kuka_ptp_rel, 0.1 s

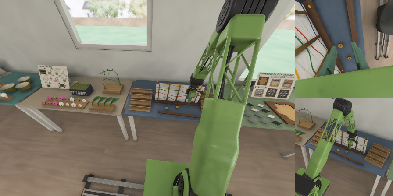R joints 10 38 120 -1 22 -96, 725 -114 910, 0 -1 -100, -100 4 0, 42. Torso joints 663. Base. Camera 21 204 1588, 71 8 -70, 11 -99 0

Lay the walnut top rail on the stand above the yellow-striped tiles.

PTP_REL {A1 -0.32, A2 1.35, A3 1.77, A4 0.72, A5 -3.12, A6 -0.14}
